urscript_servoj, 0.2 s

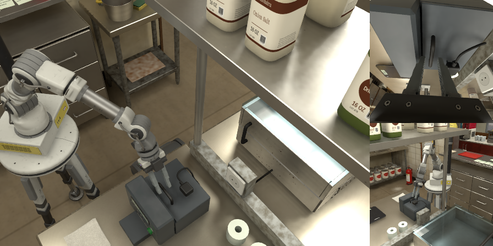R joints 31 34 18 88 -33 40 49, 603 -235 1038, 31 -28 -91, 70 71 2, 28. Torso joints 311. Camera 748 -754 2051, -9 62 -78, 99 14 0
servoj([0.5336, 0.6017, 0.3151, 1.5394, -0.5727, 0.6986, 0.8632])
rq_move(166)
set_torso([0.311])

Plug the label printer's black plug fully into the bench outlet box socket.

servoj([0.5157, 0.6294, 0.2970, 1.5247, -0.5900, 0.6918, 0.8760])
